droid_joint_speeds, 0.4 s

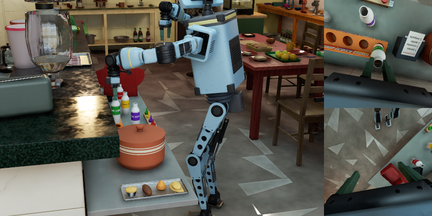R joints 100 41 -62 114 -80 115 -105, 388 -189 419, 0 1 -100, 0 100 1, 110. L joints 111 87 -111 94 -91 79 -138, 367 577 215, 0 1 -100, -57 82 1, 25. Torso joints 502. Base. Camera -724 2491 917, 37 -87 -33, -92 -39 0

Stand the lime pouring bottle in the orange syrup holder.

[0.00, 0.00, 0.00, 0.00, 0.00, 0.00, 0.00, 0.00, -0.05, 0.00, -0.02, -0.03, 0.00, -0.07, -0.02, 0.80, 0.000, 0.000, 0.000, 0.000]
